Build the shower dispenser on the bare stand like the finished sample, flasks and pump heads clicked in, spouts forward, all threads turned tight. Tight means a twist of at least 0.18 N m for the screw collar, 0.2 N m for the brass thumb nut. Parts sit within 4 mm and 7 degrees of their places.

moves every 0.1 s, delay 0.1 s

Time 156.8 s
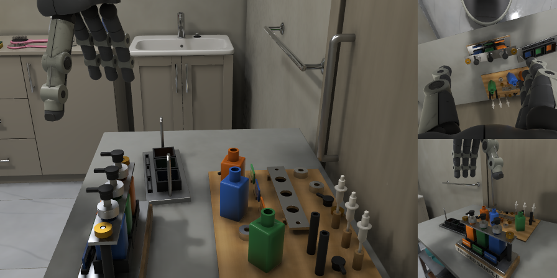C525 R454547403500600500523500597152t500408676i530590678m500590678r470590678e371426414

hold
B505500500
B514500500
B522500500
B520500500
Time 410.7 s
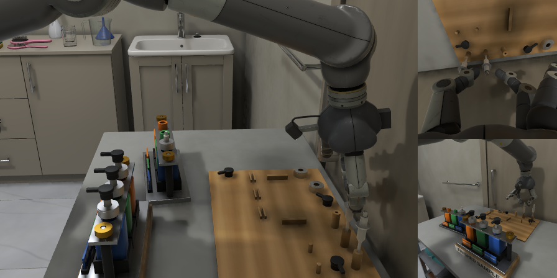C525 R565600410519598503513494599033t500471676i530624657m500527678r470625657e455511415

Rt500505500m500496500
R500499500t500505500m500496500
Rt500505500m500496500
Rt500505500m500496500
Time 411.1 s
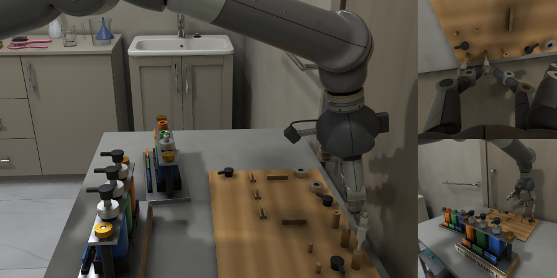C525 R565601410520598503514494599022t500477676i530624657m500522678r470625657e455511415

Rt500505500m500496500
Rt500505500m500496500
Rt500505500m500496500
Rt500505500m500496500
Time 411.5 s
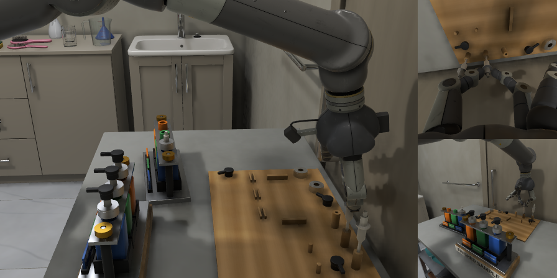C525 R565601410520598503514494599012t500482676i530624657m500518678r470625657e455511415

R500499500t500505500m500496500
R500494500t500502499m500497499r500499501
R500486500t500506497i500497502m500490496r500495504
R500470500t500509495i500493506m500484493r500493506
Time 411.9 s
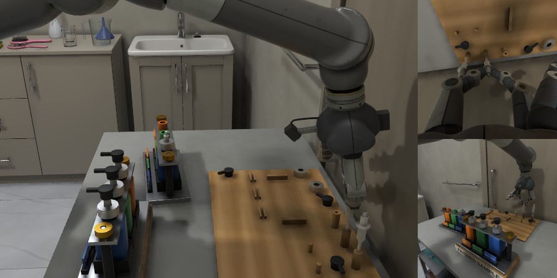C525 R565600410520598503514494599009t500485676i530624657m500517678r470625657e454510415

R499456500t500511495i500492506m500483493r500493506
R497450502i500492506m500483493r500492506
R492451506i500492506r500492506
R481461515i500492505r500492506
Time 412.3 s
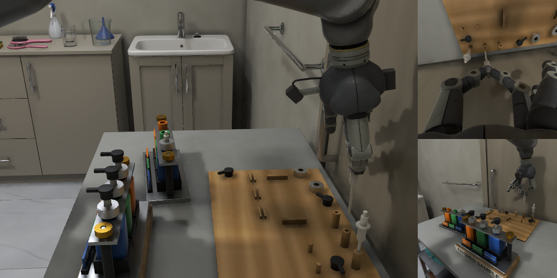C525 R564581410521598503514494599006t500486675i530615665m500515677r470615664e452504415

R470471524i500492505r500492505
R461483530i500492505r500492505
R458493532500501501500i500492505r500492505
R456499534i500492505r500492504e466463520
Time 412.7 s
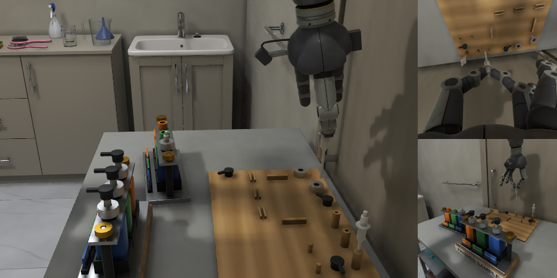C525 R550570421521598503514494599006t500486675i530606671m500515677r470606671e441484421

R454500536500501501500i500493504r500494503e465466520
R452500537
R452500536i500497501r500496502
R452500536500501501500
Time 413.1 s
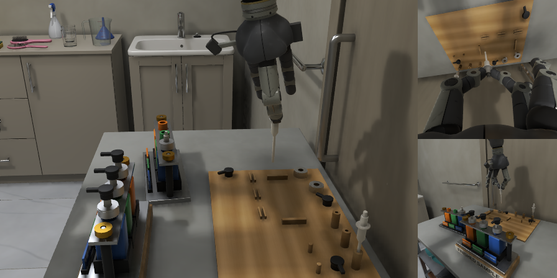C525 R529570437521598503515494599006t500486675i530598675m500515677r470599674e425469429

R452500537
R452500538i500498501r500497501
R453500537500501501500
R453500536
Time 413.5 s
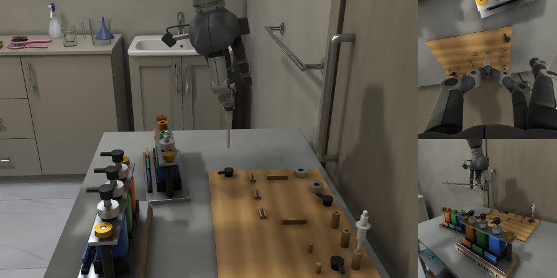C525 R508570454521598502516494598006t500486675i530596676m500515677r470595676e409459433

R453500537
R453500536
R454500535500501501500
R459500532
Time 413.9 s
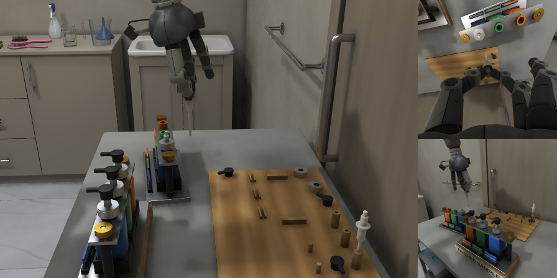C525 R487570470521598502517494598006t500486675i530595676m500515677r470594677e396453435

R467500526
R478500517
R489500508
R496501503
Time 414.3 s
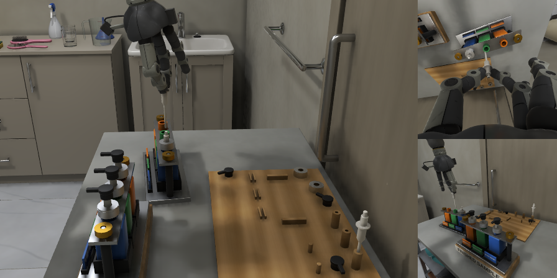C525 R475570480521598502518494598006t500486675i530595676m500515677r470594677e389451435

hold
hold
hold
hold
hold
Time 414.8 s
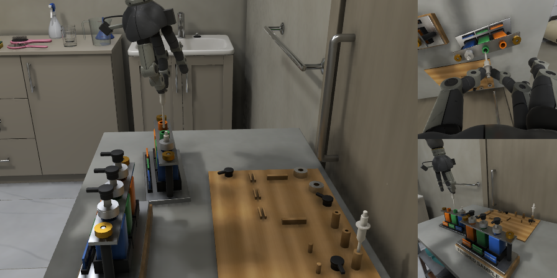C525 R474570481520598502518494598006t500486675i530595676m500515677r470594677e388451435

hold
R500507498502500500500
R500514497503501499500
R500517497503500499500e502502505
R499517499e504503507
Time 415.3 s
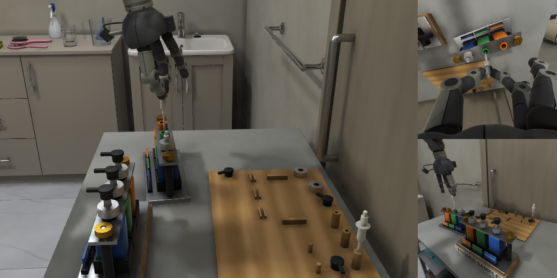C525 R475574480521598505519491598006t500486675i530595676m500515677r470594676e389451435

R499523500500500500500
R500529500
R501532500
R500529500
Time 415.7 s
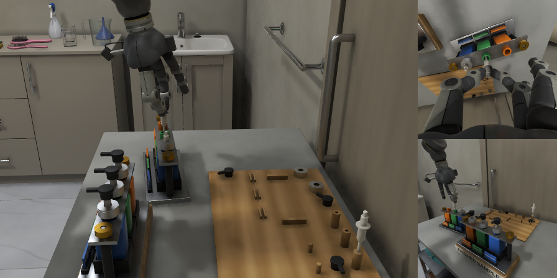C525 R474585480520598505518491598006t500486675i530595676m500515677r470594676e393453440

R499523500
R500517499
R500511499
R500505500
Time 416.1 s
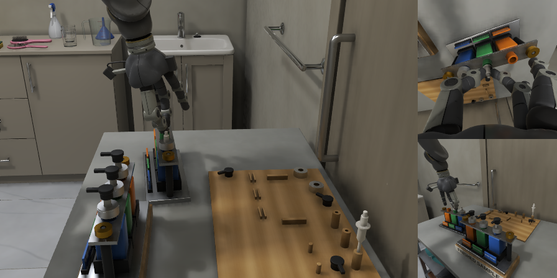C525 R474595480521598505519491598006t500486675i530595676m500515677r470594676e399456444

hold
R499500500
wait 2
Rt500508497m500487495
Rt500503499m500495498
Rt500499500m500501500
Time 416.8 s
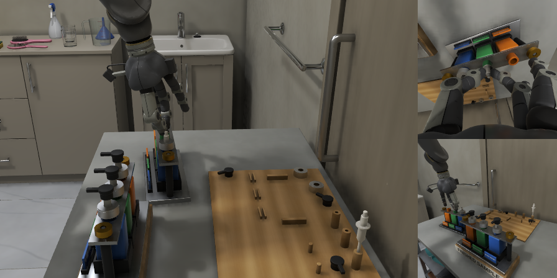C525 R474596480521598505518491598008t500485676i530595676m500516678r470594676e400457444

Rt500498500m500502500
Rt500497500m500503500
Rt500496500m500504500
Rt500486500i500515492m500512500r500515492
Rt500479500i500520488m500519500r500517491
Ri500521487m500515500r500517490
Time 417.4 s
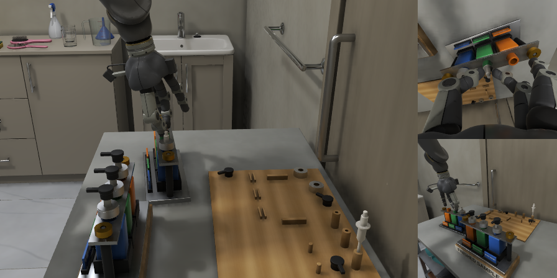C525 R474596480521598505518491598018t500480676i530597675m500522678r470597675e400457444

Ri500516489r500516489
Rt500494500i500511491r500514490
Ri500507494r500511492
hold
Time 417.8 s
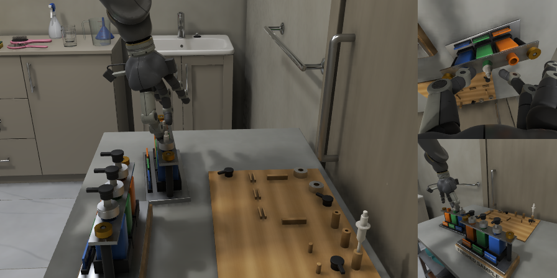C525 R474596480521598505518491598050t500463676i530620661m500536678r470619662e400457444

Rr500502498
R500499500
R500497500r500502498
R500495500r500503497
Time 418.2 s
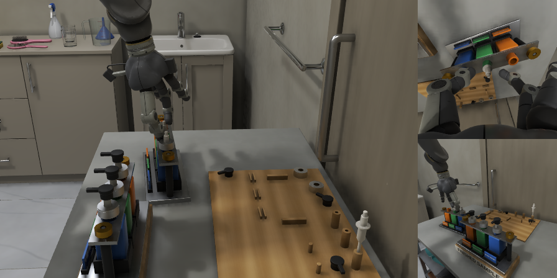C525 R474595480521598505518491598052t500462676i530624657m500536678r470622659e399457444

R501491499
R504486499
R515480500r500504496
R529477500499500499500
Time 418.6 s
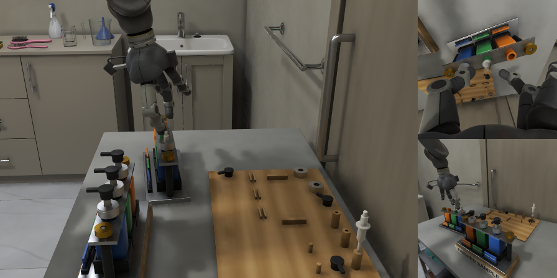C525 R476591480521598505518491598052t500462676i530624657m500536678r470622660e398456442

R546485499498499499500
R558495499498499499500
R563500499498499499500
R564500498498499499500
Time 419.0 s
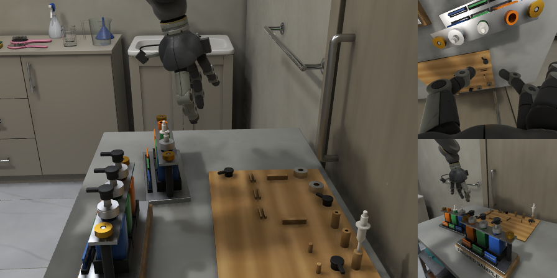C525 R497585479522598503517493598052t500462676i530624657m500536678r470622659e406460444

R563499498498500498500e537530513
R563501498498500498500
R563508499498499498500
R563517499498499497500
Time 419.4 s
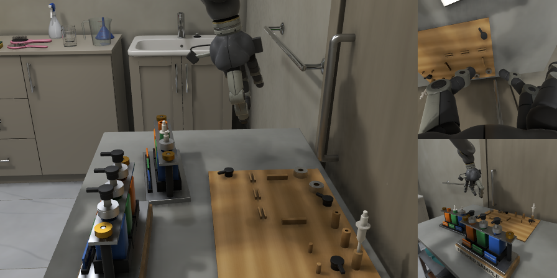C525 R525585478522597499517497599052t500462676i530624657m500536678r470622659e423473448

R557528499498499497500
R549537499
R541543499499499498500
R533546499
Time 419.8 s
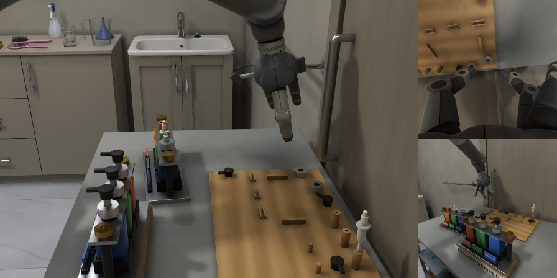C525 R549599478524597497515499599052t500462676i530624657m500536678r470622659e441497451

R521543501
R509535501500500498500
R502523500
R500512500
